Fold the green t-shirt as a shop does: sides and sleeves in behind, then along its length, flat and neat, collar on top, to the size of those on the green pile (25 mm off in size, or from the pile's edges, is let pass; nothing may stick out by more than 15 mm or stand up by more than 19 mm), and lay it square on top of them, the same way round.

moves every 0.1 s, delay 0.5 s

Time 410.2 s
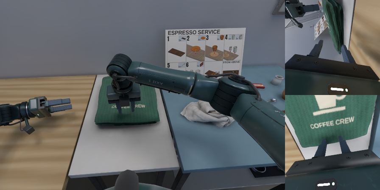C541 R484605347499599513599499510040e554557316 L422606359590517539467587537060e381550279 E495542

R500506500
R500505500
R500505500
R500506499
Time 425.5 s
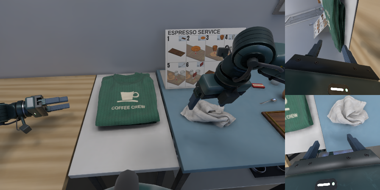C542 R549579328498597526600500510090e617546286 L420603358588519544464587535070e377546275 E495542

L487480494499492502500
L488481494499493502500
L493488496499496501500
L498496499
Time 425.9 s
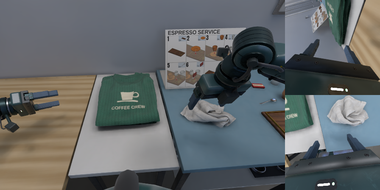C541 R549579328498597526600500510090e617546286 L413592355581523554457586527084e369537261 E495542

hold
hold
hold
hold
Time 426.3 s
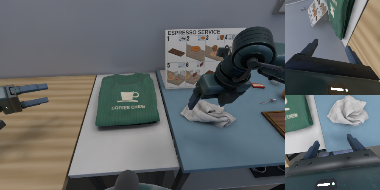C541 R549579328498597526600500510090e617546286 L409585353574526562452585521090e366534253 E495542

hold
hold
hold
hold
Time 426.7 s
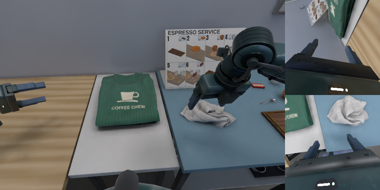C541 R549579328498597526600500510090e617546286 L408584352573526563452585520090e366534251 E495542

hold
hold
hold
hold
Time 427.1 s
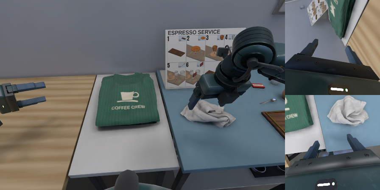C541 R549579328498597526600500510090e617546286 L408584352573526563452585521090e366534251 E495542

hold
hold
hold
hold
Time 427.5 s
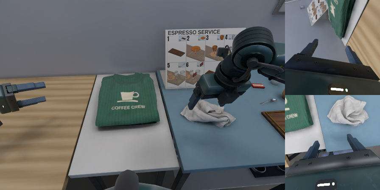C541 R549579328498597526600500510090e617546286 L408584352573526563452585521090e366534251 E495542

done
